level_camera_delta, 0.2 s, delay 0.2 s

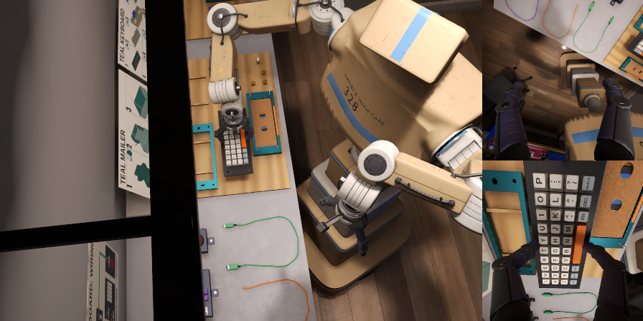R -72 1540 796, 0 100 0, 99 0 10, 66, tips 0 -44 146, 0 39 146. L 201 1160 360, 0 100 0, -56 0 83, 126, tips 0 75 146, 0 -74 147. Base. Camera 1633, -3 91 42, 100 3 0

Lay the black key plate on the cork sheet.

R550496582500500499485t500524496i500466491 L500500501500500500500 B500500500
